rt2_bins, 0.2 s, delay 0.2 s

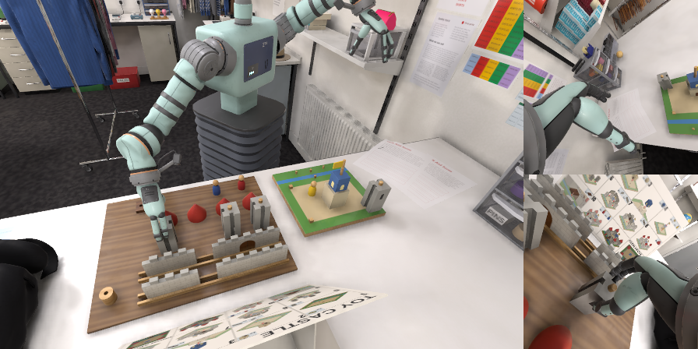R 250 -647 1048, 0 0 -100, 81 -59 0, 48, tips 13 10 104, 18 69 105, 4 71 105. L 468 -6 1354, 0 0 -100, -100 0 0, 81, tips 13 10 103, 18 -89 104, 3 -90 105. Base. Camera 666 -845 1567, -42 64 -65, 82 58 4

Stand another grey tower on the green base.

0 128 128 128 128 128 128 126 128 126 128 128 130 128 128 126 128 128 128 128 128 128 128 0 128 128 128 128 128 128 128 128 128 128 128 128
